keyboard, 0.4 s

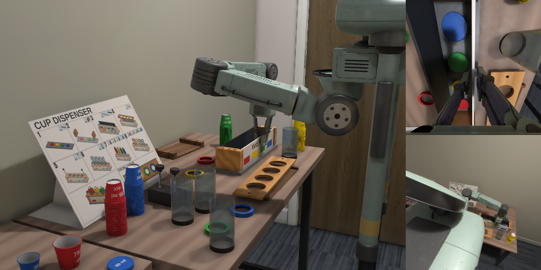R 206 438 1521, -5 99 -9, 88 0 -47, 14. Base. Camera 507, 0 26 96, 100 1 0

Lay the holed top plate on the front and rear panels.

> r42
